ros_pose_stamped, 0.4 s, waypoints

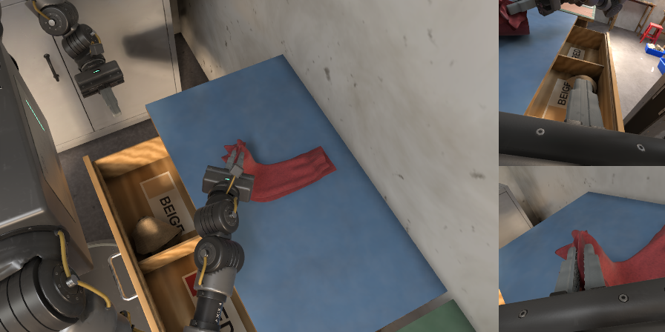R 502 18 897, 58 75 -31, 79 -61 -1, 8. L 276 256 906, 8 -96 -26, -100 -9 0, 0. Base. Camera 242 -523 1926, 23 43 -87, 91 -42 4
right_pose: {position: {x: 0.5015, y: 0.0177, z: 0.8967}, orientation: {x: -0.729, y: -0.355, z: -0.523, w: 0.263}}
right_gripper: {position: 0.0078}
left_pose: {position: {x: 0.2758, y: 0.2558, z: 0.9063}, orientation: {x: 0.585, y: -0.536, z: 0.448, w: 0.411}}
left_gripper: {position: 0.0000}
base: {forward: 0.0000, left: 0.0000, turn_left: 0.000}

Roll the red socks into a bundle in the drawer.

right_pose: {position: {x: 0.5246, y: -0.0096, z: 0.9494}, orientation: {x: -0.658, y: -0.290, z: -0.563, w: 0.408}}
right_gripper: {position: 0.0047}
left_pose: {position: {x: 0.2761, y: 0.2558, z: 0.9060}, orientation: {x: 0.585, y: -0.536, z: 0.448, w: 0.411}}
left_gripper: {position: 0.0001}
base: {forward: -0.0001, left: 0.0000, turn_left: 0.000}
